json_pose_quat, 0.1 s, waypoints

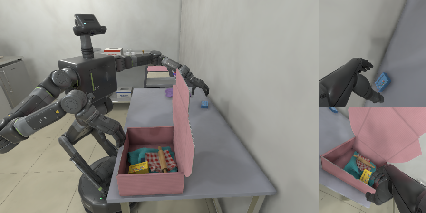R 418 -297 187, 1 1 -100, 87 49 1, 39, tips 15 20 124, 21 73 125, 4 74 125, -12 74 121, -27 76 109. L 559 491 130, 6 36 -93, -99 -8 -9, 88, tips 15 5 125, 21 -99 126, 4 -98 125, -13 -99 122, -27 -97 106. Base. Camera 848 -692 635, -42 78 -46, 88 47 0
{"right": {"position": [0.418, -0.297, 0.187], "rotation": [0.001, 0.503, 0.864, 0.004], "gripper": 0.039, "thumb": [0.015, 0.020, 0.124], "index": [0.021, 0.073, 0.125], "middle": [0.004, 0.074, 0.125], "ring": [-0.012, 0.074, 0.121], "little": [-0.027, 0.076, 0.109]}, "left": {"position": [0.559, 0.491, 0.130], "rotation": [0.157, -0.729, 0.658, 0.103], "gripper": 0.088, "thumb": [0.015, 0.005, 0.125], "index": [0.021, -0.099, 0.126], "middle": [0.004, -0.098, 0.125], "ring": [-0.013, -0.099, 0.122], "little": [-0.027, -0.097, 0.106]}, "base": [0.000, 0.000, 0.000]}

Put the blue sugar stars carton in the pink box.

{"right": {"position": [0.418, -0.296, 0.187], "ring": [-0.012, 0.074, 0.122]}, "left": {"position": [0.591, 0.552, 0.106], "rotation": [0.173, -0.748, 0.631, 0.105], "ring": [-0.012, -0.099, 0.122], "little": [-0.028, -0.099, 0.106]}, "base": [0.000, -0.001, 0.000]}
